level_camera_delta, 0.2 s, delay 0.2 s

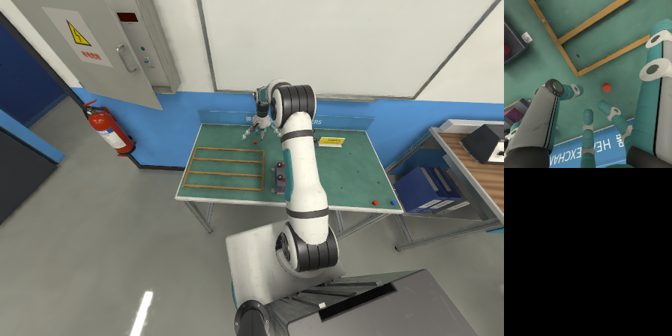R 54 704 735, 0 100 -1, -7 1 100, 35, tips 0 -25 146, 113 -37 129, 15 20 146, -14 21 146, -113 -36 129. Base. Camera 828, 0 82 58, 100 0 0

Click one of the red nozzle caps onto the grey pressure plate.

R472556554501501500499t500500500i499501501m500500500r501499500l501500501 B500500500
